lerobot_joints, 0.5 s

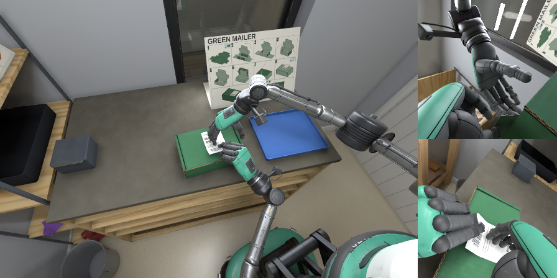R joints 84 8 -62 66 79 -81 -17, 558 73 97, -13 -11 -98, 32 93 -15, 86, tips 15 -4 125, 21 98 125, 4 96 125, -12 98 122, -27 95 107. L joints 15 18 -44 118 -80 -67 58, 524 119 106, 81 47 -36, -45 9 -89, 7, tips 18 -30 124, 16 -59 125, 7 -45 67, -10 -41 60, -21 -40 54. Torso joints 221. Base. Camera 250 312 679, 49 -25 -84, -45 -89 1
{"right_j1.pos": 84.0, "right_j2.pos": 8.2, "right_j3.pos": -62.5, "right_j4.pos": 65.8, "right_j5.pos": 79.1, "right_j6.pos": -80.5, "right_j7.pos": -17.5, "right_grip.pos": 90, "right_thumb_x.pos": 15.0, "right_thumb_y.pos": -4.3, "right_thumb_z.pos": 124.5, "right_index_x.pos": 21.2, "right_index_y.pos": 97.8, "right_index_z.pos": 125.2, "right_middle_x.pos": 4.2, "right_middle_y.pos": 96.2, "right_middle_z.pos": 124.5, "right_ring_x.pos": -12.5, "right_ring_y.pos": 98.1, "right_ring_z.pos": 121.9, "right_little_x.pos": -27.0, "right_little_y.pos": 95.1, "right_little_z.pos": 106.9, "left_j1.pos": 15.1, "left_j2.pos": 18.0, "left_j3.pos": -44.4, "left_j4.pos": 118.2, "left_j5.pos": -79.9, "left_j6.pos": -67.2, "left_j7.pos": 58.3, "left_grip.pos": 8, "left_thumb_x.pos": 18.1, "left_thumb_y.pos": -30.0, "left_thumb_z.pos": 124.3, "left_index_x.pos": 15.7, "left_index_y.pos": -59.5, "left_index_z.pos": 124.5, "left_middle_x.pos": 6.6, "left_middle_y.pos": -45.1, "left_middle_z.pos": 67.0, "left_ring_x.pos": -9.8, "left_ring_y.pos": -41.4, "left_ring_z.pos": 60.4, "left_little_x.pos": -21.4, "left_little_y.pos": -39.8, "left_little_z.pos": 54.2, "t1.pos": 220.7, "forward.pos": 0.0, "left.pos": 0.0, "turn_left.pos": 0.0}

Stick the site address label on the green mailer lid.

{"right_j1.pos": 84.0, "right_j2.pos": 7.6, "right_j3.pos": -63.0, "right_j4.pos": 64.4, "right_j5.pos": 79.1, "right_j6.pos": -81.2, "right_j7.pos": -17.8, "right_grip.pos": 93, "right_thumb_x.pos": 15.1, "right_thumb_y.pos": -4.3, "right_thumb_z.pos": 123.9, "right_index_x.pos": 21.2, "right_index_y.pos": 97.8, "right_index_z.pos": 125.1, "right_middle_x.pos": 4.2, "right_middle_y.pos": 101.2, "right_middle_z.pos": 126.5, "right_ring_x.pos": -12.5, "right_ring_y.pos": 98.2, "right_ring_z.pos": 121.9, "right_little_x.pos": -27.7, "right_little_y.pos": 98.4, "right_little_z.pos": 104.9, "left_j1.pos": 13.6, "left_j2.pos": 18.7, "left_j3.pos": -44.8, "left_j4.pos": 120.4, "left_j5.pos": -80.5, "left_j6.pos": -67.8, "left_j7.pos": 57.6, "left_grip.pos": 9, "left_thumb_x.pos": 12.0, "left_thumb_y.pos": -30.5, "left_thumb_z.pos": 123.6, "left_index_x.pos": 15.0, "left_index_y.pos": -62.3, "left_index_z.pos": 125.5, "left_middle_x.pos": 6.2, "left_middle_y.pos": -44.4, "left_middle_z.pos": 72.6, "left_ring_x.pos": -9.8, "left_ring_y.pos": -41.3, "left_ring_z.pos": 63.6, "left_little_x.pos": -21.7, "left_little_y.pos": -39.7, "left_little_z.pos": 58.3, "t1.pos": 220.3, "forward.pos": -0.1, "left.pos": -0.1, "turn_left.pos": 0.0}
